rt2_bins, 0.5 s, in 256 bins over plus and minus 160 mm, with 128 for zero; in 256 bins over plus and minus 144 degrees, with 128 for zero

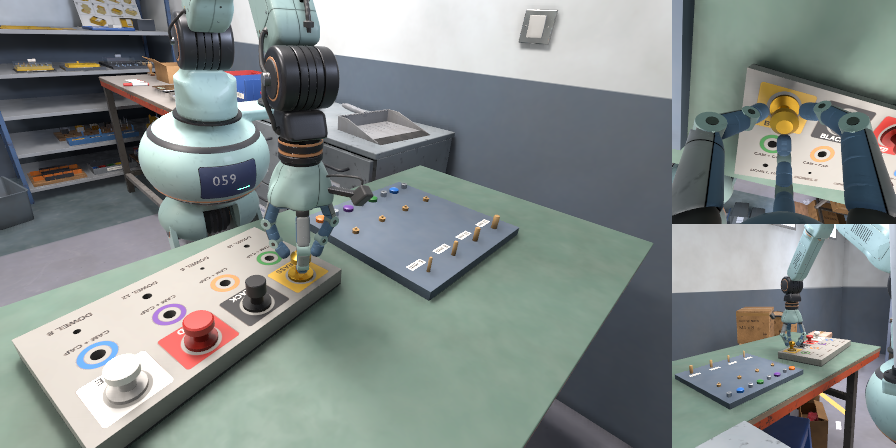R 508 -64 69, 1 0 -100, 4 -100 0, 39, tips 0 -27 146, 24 13 146, -24 14 146. Base. Camera 922 -316 383, -70 53 -47, 59 81 4

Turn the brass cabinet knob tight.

0 129 128 128 128 128 184 184 128 127 128 128 128 128 128 128 128 128 128 128
